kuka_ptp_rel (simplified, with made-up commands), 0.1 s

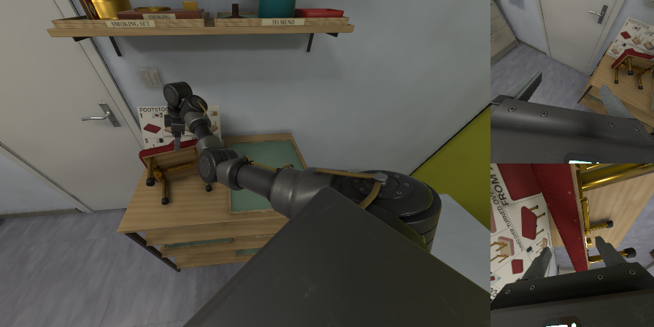R joints 63 -9 25 57 -28 -111 -51, 732 -195 1049, 17 27 -95, -94 35 -7, 84. L joints 1 108 27 138 -55 -7 -47, 473 393 1266, 79 -17 -59, -27 -96 -9, 110. Torso joints 791. Base. Head -41 46. Camera 111 -53 1488, 52 -45 -72, -66 -76 0

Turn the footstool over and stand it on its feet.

R: PTP_REL {A1 -0.62, A2 0.11, A3 -0.54, A4 -0.64, A5 0.00, A6 1.27, A7 0.19}
L: PTP_REL {A1 -0.05, A2 0.06, A3 0.01, A4 0.00, A5 0.04, A6 -0.02, A7 0.03}
